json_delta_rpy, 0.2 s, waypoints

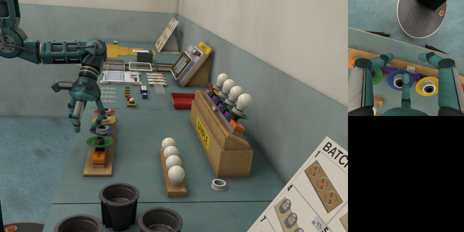R 322 -23 880, -9 -5 -99, 8 99 -6, 61, tips 0 -40 152, 35 20 152, -31 18 152. Base. Camera 643 -1067 1318, -2 94 -34, 100 5 7

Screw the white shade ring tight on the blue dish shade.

{"arm": {"position": {"x": 11.5, "y": 16.3, "z": -1.1}, "rotation": {"roll": 0.2, "pitch": 0.2, "yaw": 0.0}, "grip": 0.43, "thumb": {"thumb_x": 0.0, "thumb_y": -0.1, "thumb_z": 0.0}, "index": {"index_x": 0.0, "index_y": 0.2, "index_z": -0.1}, "middle": {"middle_x": -3.4, "middle_y": 1.6, "middle_z": 0.0}}, "base": {"forward": 0.1, "left": 0.0, "turn_left": 0.0}}
